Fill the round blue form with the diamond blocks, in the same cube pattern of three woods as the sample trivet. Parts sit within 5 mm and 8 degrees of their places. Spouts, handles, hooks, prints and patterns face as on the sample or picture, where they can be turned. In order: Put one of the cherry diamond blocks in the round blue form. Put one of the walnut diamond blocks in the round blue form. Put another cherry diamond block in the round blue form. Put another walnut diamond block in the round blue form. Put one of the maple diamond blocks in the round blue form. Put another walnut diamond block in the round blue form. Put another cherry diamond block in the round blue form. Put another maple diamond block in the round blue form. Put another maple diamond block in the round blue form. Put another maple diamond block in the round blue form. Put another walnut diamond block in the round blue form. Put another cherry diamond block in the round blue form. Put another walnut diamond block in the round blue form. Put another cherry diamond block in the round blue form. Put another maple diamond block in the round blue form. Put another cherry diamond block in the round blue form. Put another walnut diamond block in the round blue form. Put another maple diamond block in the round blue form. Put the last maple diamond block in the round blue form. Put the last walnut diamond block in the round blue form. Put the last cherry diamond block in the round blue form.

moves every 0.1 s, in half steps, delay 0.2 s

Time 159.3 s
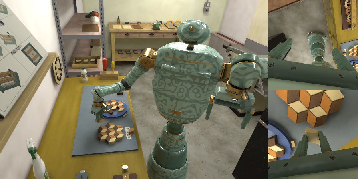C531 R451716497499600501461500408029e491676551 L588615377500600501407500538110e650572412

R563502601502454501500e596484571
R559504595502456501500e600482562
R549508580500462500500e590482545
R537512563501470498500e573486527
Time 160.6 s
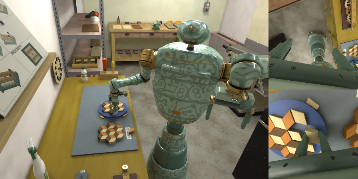C531 R472720530500600501516502401029e527671575 L588615377500600501407500538110e650572412

R500508500500502500500
R500510500
R500510500
R501510498
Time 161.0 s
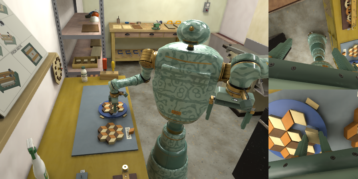C531 R472721530500600502514502401029e528672574 L588615377500600501407500538110e650572412

R500512500
R500512500
R500510500
R500510500
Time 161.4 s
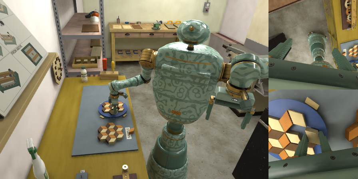C531 R472724530500600502514502401029e529672573 L588615377500600501407500538110e650572412

R500510500
R501510498
R500510496
Re504506491
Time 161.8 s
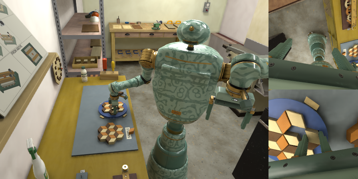C531 R472726530500600502514502401029e529673573 L588615377500600501407500538110e650572412

R500504500
hold
hold
hold
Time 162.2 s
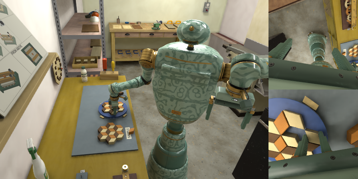C531 R472727529500600502514502401029e530674571 L588615377500600501407500538110e650572412

R500500500500500500510
R500500500500500500506
hold
hold
hold
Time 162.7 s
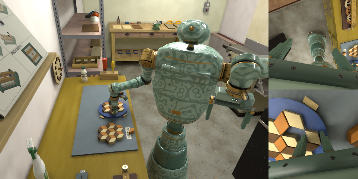C531 R472728529500600501514502401035e530674571 L588615377500600501407500538110e650572412

hold
R502484501
R502468505500500500508
R502466522500504500500
R503474546500508500500e516480524
R506484571500512500500e536476523
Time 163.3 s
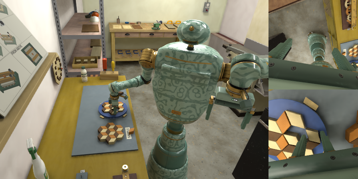C531 R472724530499600501514502401043e529673573 L588615377500600501407500538110e650572412

R507494589500516500500e547472523
R507500600500518500500e548470520
R507500604500518500500e545472516
R507500604500518500500e540474514
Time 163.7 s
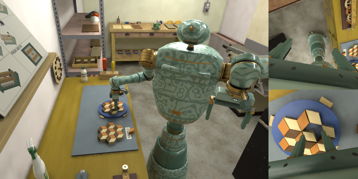C531 R473720544500600502506502400043e536667578 L588615377500600501407500538110e650572412

R507500604502518501500e532476513
R507500604502518501500e525482508
R507500606500516500500e520500493
R507500604500518500500e513504490
